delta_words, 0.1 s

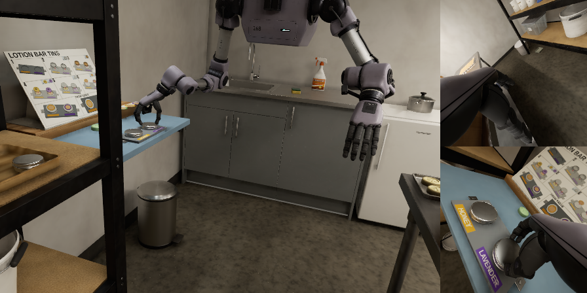R -280 386 1360, 0 100 -1, -98 -1 -19, 52, tips 10 13 123, 23 79 125, 5 82 125, -11 41 61, -27 38 56. L 396 287 871, 0 100 0, 48 0 88, 96, tips 15 12 123, 26 -105 124, 5 -106 125, -16 -106 122, -40 -102 103. Base. Camera 424, 2 33 94, 100 -7 0

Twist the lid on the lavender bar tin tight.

R right 5 down 14 away 3 cw 10 close 15t506515499i499494500m500491499r500501500l500501499 L right 2 away 1 tipaway 0 B500500500
